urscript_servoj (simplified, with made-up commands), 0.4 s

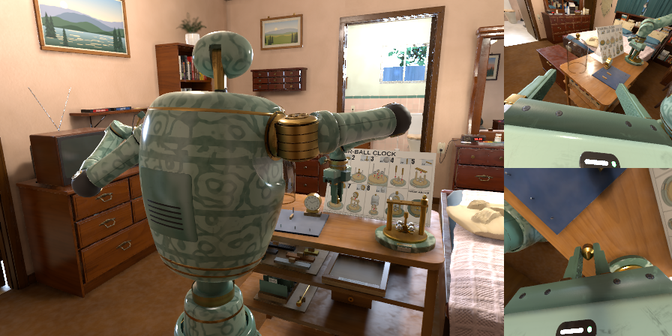R joints 105 34 -116 96 -109 80 -39, 503 -175 129, 1 0 -100, 97 -24 0, 20. L joints -38 35 78 123 -79 91 -85, 277 454 331, 77 -59 -26, -63 -77 -11, 110. Torso joints 321. Base. Camera -656 -623 537, 79 57 -23, 58 -82 -2
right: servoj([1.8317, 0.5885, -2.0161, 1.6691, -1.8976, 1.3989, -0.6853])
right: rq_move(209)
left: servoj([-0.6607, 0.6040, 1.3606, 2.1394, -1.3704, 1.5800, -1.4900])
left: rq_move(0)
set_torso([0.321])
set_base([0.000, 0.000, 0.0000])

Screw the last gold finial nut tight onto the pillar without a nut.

right: servoj([1.9343, 0.7614, -2.0640, 1.5895, -1.8251, 1.4639, -1.1310])
right: rq_move(255)
left: servoj([-0.6610, 0.6043, 1.3608, 2.1399, -1.3709, 1.5796, -1.4890])
set_base([0.000, 0.000, -0.0001])
